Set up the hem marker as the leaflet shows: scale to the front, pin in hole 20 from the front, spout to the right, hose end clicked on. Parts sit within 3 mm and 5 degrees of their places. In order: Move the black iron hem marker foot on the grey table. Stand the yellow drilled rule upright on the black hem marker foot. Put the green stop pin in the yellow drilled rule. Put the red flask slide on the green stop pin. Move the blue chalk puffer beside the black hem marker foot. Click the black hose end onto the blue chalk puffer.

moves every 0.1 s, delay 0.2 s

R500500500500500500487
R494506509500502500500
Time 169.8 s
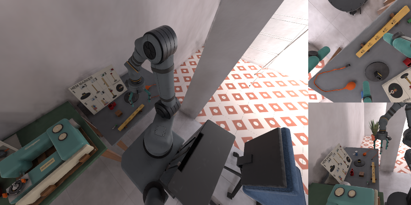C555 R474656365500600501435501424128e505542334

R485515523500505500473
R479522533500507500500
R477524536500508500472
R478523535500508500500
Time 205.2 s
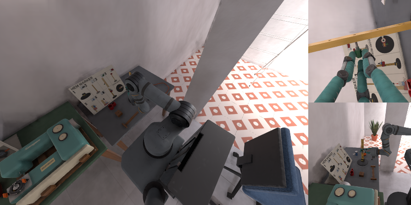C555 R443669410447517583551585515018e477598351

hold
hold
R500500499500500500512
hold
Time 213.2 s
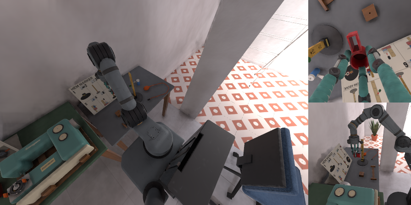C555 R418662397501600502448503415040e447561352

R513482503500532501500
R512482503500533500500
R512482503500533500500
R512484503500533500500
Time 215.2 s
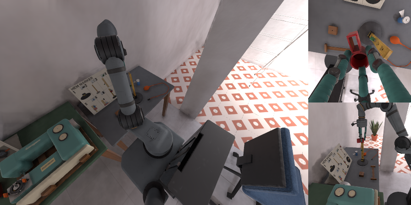C555 R444629402500600502488498599040e461551344

R512488501500533500500
R511488500499533500500
R510491501499530501500
R512500504499519500500
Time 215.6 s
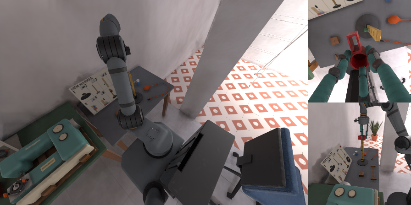C555 R449624403500600502537498593040e464551344

R511507506500507500500
R507508505
hold
hold
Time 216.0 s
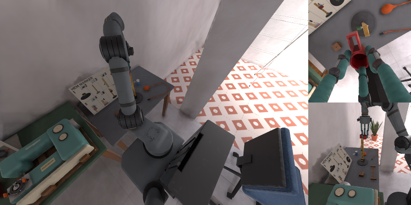C555 R453625404499600502552499585040e465551345

hold
R504501504
R509503509499500499500
R511504512
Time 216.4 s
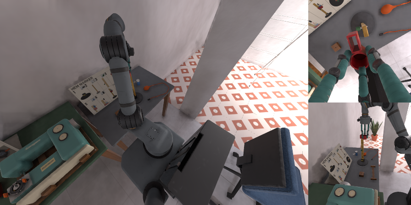C555 R453625405500600502552498585040e465551346

R510504511
R507506507
R503507503
R501510501
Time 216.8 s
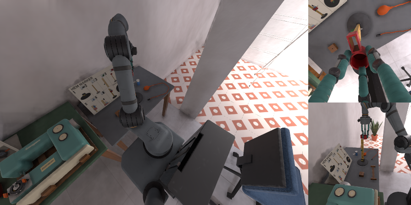C555 R457627409500600501552499585040e467553350

R500514501
R499524501
R500534501
R500541500
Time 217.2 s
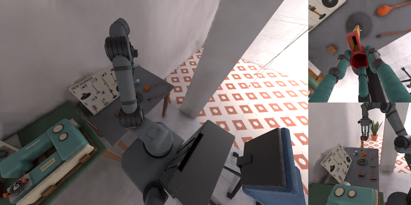C555 R458634410500600501552499585040e466555351

R501543500
R501544501
R500541501501500499500
R500531500e494516505
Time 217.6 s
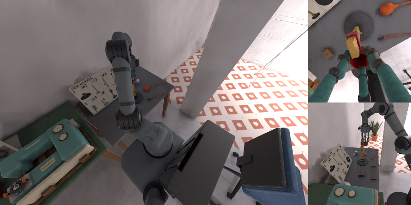C555 R458653410500600500552500585040e465560354

R500519500e496512502
R500508500e499504502
hold
hold
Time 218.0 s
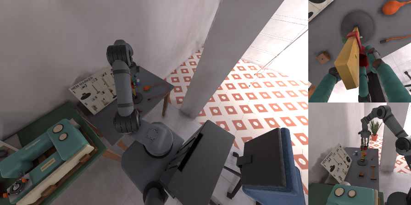C555 R458662410501600501552498585040e464564355

hold
R500500500499500500516
hold
R500500500500500500500
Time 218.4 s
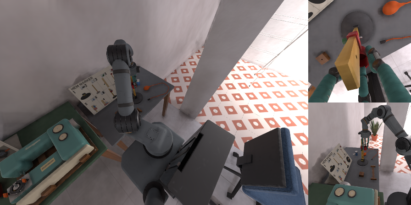C555 R458662410501600501552499585041e464564356

hold
hold
hold
R500498500
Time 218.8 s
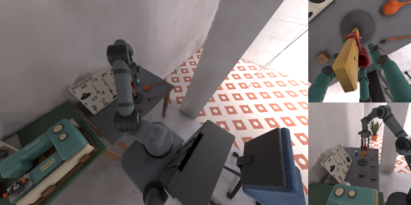C555 R458662410501600501552499585056e464564356

R500487500
R500473500
R500459500
R500452500
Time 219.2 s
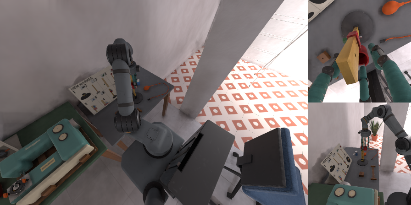C555 R458656410501600501552499585056e464561354

R499450501
R498452504501499501500
R493458518508498503500
R487467534515497504503
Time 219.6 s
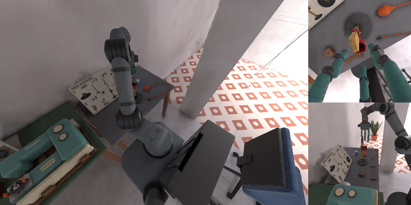C555 R457635411500600502552498586056e466555350

R483478544517496505500
R483488548516497506500
R487505548513498505500
R491522545509499505500
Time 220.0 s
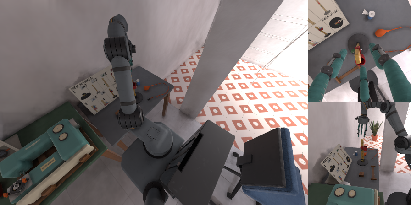C555 R451625427493597524548482586059e466555351

R494535538505500504500
R498542532503501503500
R501546526501501503503
R503548522500502503500
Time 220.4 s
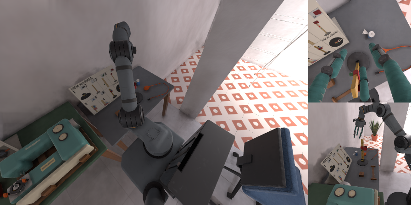C555 R448638443488594531549478584059e466564362

R505550519500502502500
R506552517499503502500
R507551516500503502500
R509551515501503502500
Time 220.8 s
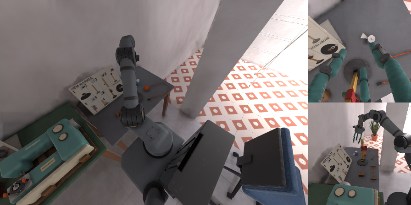C555 R450658452487595530552481583062e467577372

R511550516502504502500
R512549518503505503500
R513548522505506504500
R514544522506506504500
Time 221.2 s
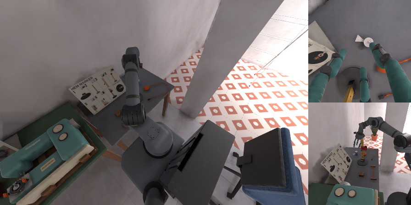C555 R454679458485594532557482580062e470591379

R509528514505504502500
R504510505
hold
hold
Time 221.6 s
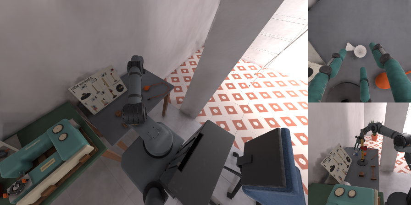C555 R458691464484591538562479576062e472600382

R499516504500500500497
R498531508500500500494
R498534509
R498525509
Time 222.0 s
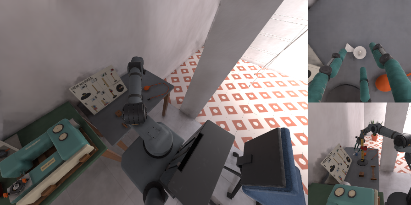C555 R457697466484591538562479576058e473606384

R498512505
hold
hold
hold
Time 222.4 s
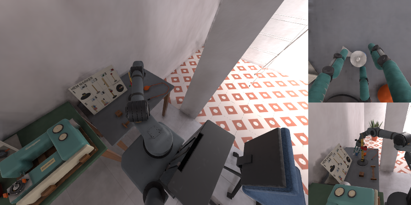C555 R457704468484591538562479576056e473612386

R501500500500501500468
hold
R500500500500500500500
hold
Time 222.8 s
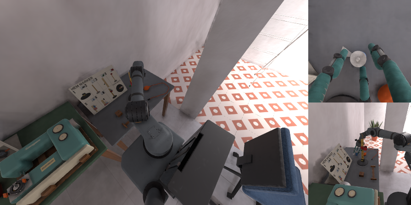C555 R457704468484591538562479575053e473612386

hold
hold
hold
hold
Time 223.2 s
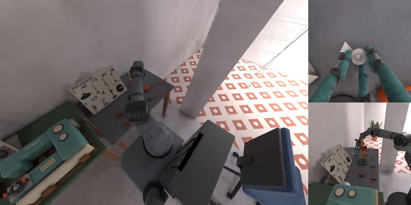C555 R457704468484591538562479575037e473612386

R499497500
R499481500
R500466500
R500472499
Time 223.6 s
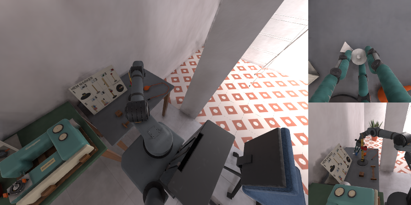C555 R457701468484591538562479575037e473610386

hold
R500501501
hold
R500499500
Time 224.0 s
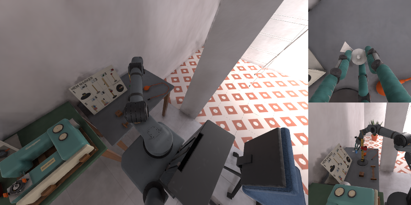C555 R457694468484591538562479575037e473605385

hold
hold
R500499500
hold
hold
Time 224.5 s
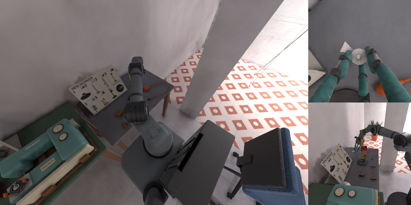C555 R457694468484591538562479575037e473605385

hold
R498503496499486500500e507506503
R497506490499473499500e513506507
R503507479499468500500
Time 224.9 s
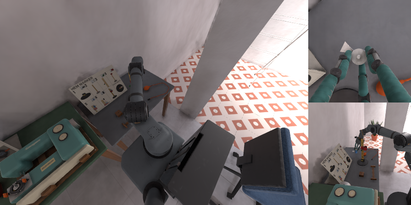C555 R456694468484591537560479577037e474606386

R510506467499468500500
R516502458500470500500
R516503455500474500500
R511510469499484500500
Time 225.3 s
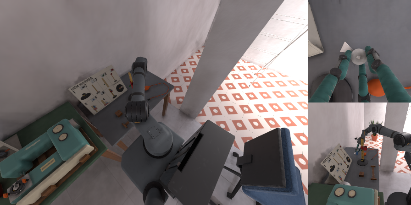C555 R459697457471592526519479596037e480602384

R504517488
R501517499
R500510501
R500503500
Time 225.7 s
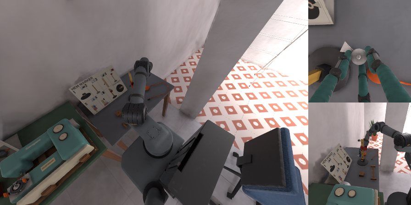C555 R463702447467592519500480598037e483602384

hold
hold
hold
hold
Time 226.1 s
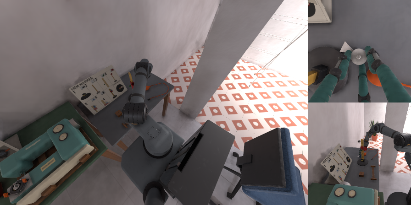C555 R463704447467592519501480598037e483603384

R500500500500500500513
hold
hold
hold
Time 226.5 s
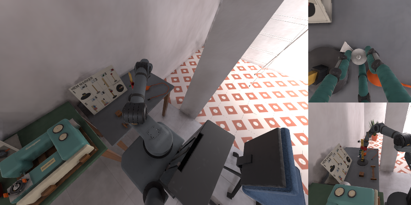C555 R463704447467592519501480598041e483603384

hold
hold
R501498499
R504489497
R507478496
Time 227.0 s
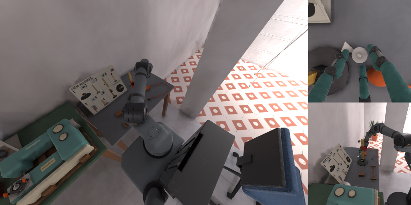C555 R463704447467592519501480598050e483603384

R509469497498501498503
R507468500495502495510
R500482507492505490500
R493498510491508486508
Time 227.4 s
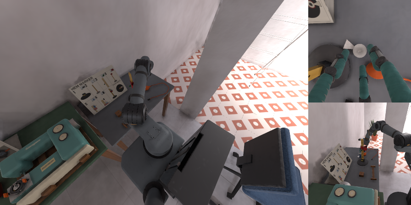C555 R466693446469593518501481598051e483594382

R491503502495510483500
R492500492500509483500
R493496490502505489500
hold
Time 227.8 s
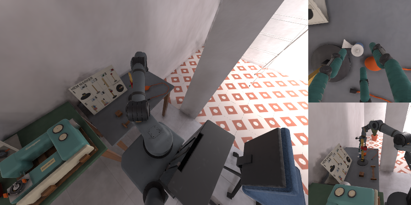C555 R463691447490599512510489599062e473595383

hold
R501502501500500500500
hold
hold
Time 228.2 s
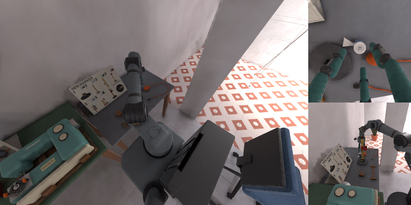C555 R462691446497599514513487598062e470594381

hold
hold
R501500501
hold
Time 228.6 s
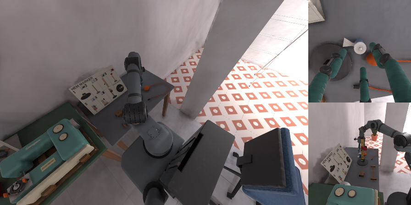C555 R462691446497599514513487598062e470594382

hold
R500501500
hold
hold
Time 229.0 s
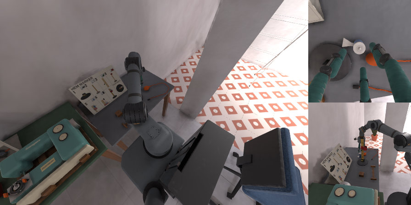C555 R462691446497599514513487598062e470594382

R499517504500497500497
R498533508500494500494
R498536508500495500500
R499527506501498500500
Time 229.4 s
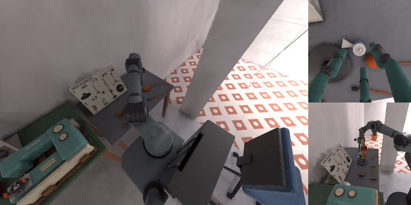C555 R462697448496599513508487599056e471600385

R499514503
hold
hold
hold
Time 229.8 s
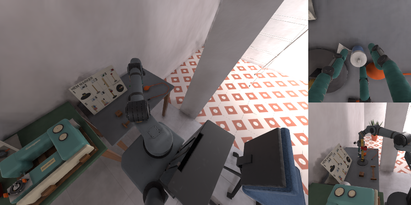C555 R462705449496599514507486599056e471606386

hold
hold
hold
R499500500
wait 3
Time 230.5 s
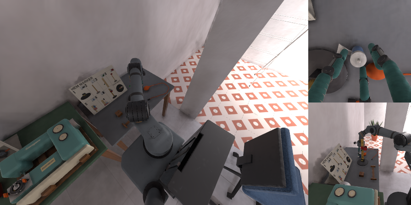C555 R461705449496599514507486599056e471606386

R500500500500500500468
hold
hold
hold
hold
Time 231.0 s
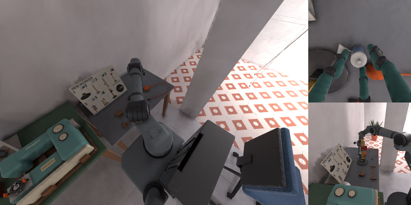C555 R461705449496599514507486599044e471606386

hold
hold
hold
hold
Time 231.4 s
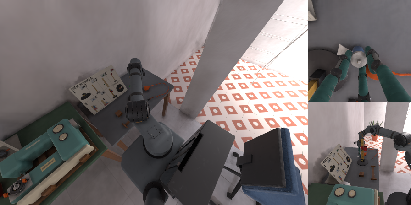C555 R461705449496599514507486599035e471606386

hold
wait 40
R500497500
R500480499
R500466499
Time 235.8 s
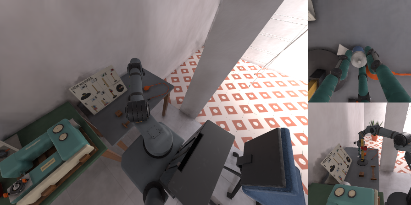C555 R461704449496599514507486599035e471606386

R500473499
R501490499
hold
hold
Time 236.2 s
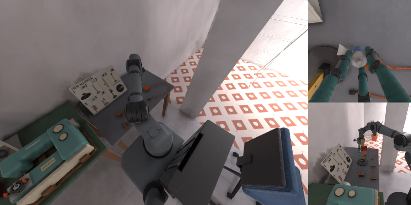C555 R461694449496599514507486599035e471598385

R499500500
hold
hold
hold
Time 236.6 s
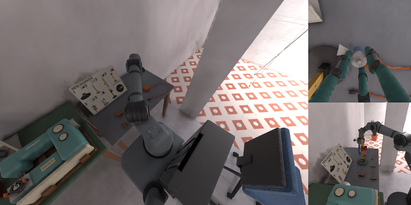C555 R461695449496599514507486599035e471599385

hold
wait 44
R509481492497488500500
R517462483495477501500
R521452479494473502500
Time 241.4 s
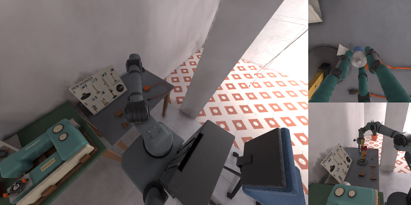C555 R463692448496599512500487599035e472596384

R521453478493472502500
R519454479493471502500
R518454478493471503500
R518454476493471503500
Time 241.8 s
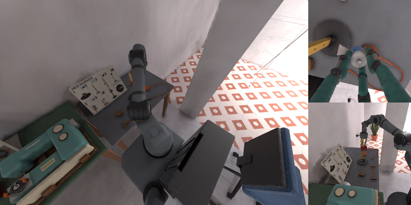C555 R471672439491600502460495592035e480580382

R517454475494470504500
R513455474495469505500
R509456472496468505500
R502460469498468505500
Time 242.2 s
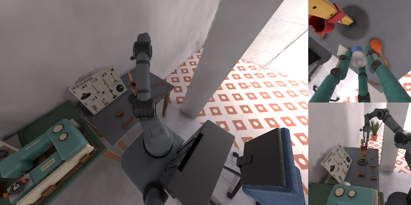C555 R478653429488599490425497566035e488569378

R494464467501469505500
R482473465504470504500
R470484464507472503500
R461495466510476502500
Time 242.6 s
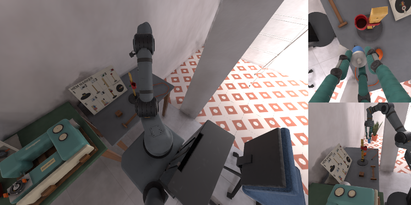C555 R475638416487598487404491526035e488557367

R459502473510483501500
R469506493506491500500
R482508512
R492506515
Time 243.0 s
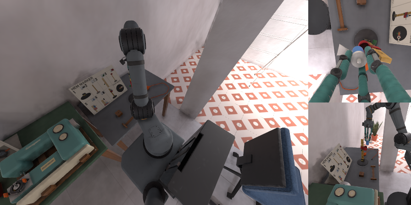C555 R460637407488599497401488498035e479549354

R498502506500500501500
hold
hold
R500500501
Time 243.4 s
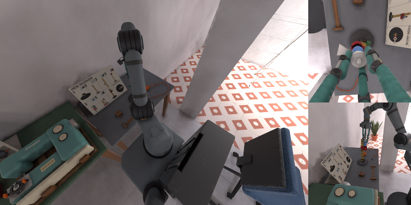C555 R457639410487599496401487498035e478551356

hold
hold
hold
hold
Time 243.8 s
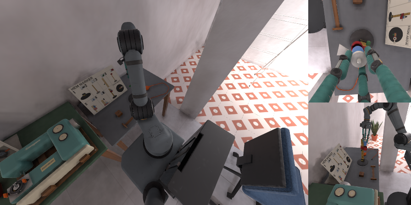C555 R457639410488599496401487498035e478551356

hold
hold
hold
hold
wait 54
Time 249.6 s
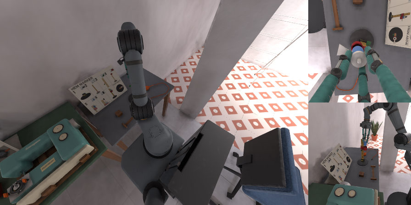C555 R457639410487599496401487498035e478551356

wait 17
R500506499501499500500
R500512498502499501500
R500514499
R500513500
R501520501
